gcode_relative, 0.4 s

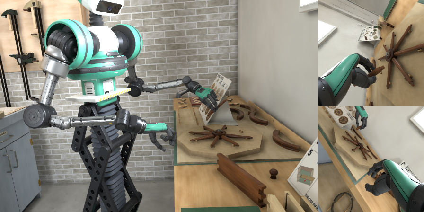R 367 -102 946, 36 20 -91, 58 71 39, 26, tips 15 26 124, 24 67 125, 6 67 125, -10 40 66, -21 39 60. L 459 316 998, 58 10 -81, -57 76 -31, 15, tips 15 -31 124, 23 -62 126, 7 -61 125, -10 -42 60, -21 -40 54. Base. Camera 775 -974 1344, -43 87 -23, 90 43 -7

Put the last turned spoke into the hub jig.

T1 G91 G1 X0.0 Y0.0 Z0.0 A0.0 B0.0 C0.0 S26.1
T2 G91 G1 X58.0 Y-22.7 Z-19.0 A-2.9 B13.7 C0.7 S0.0
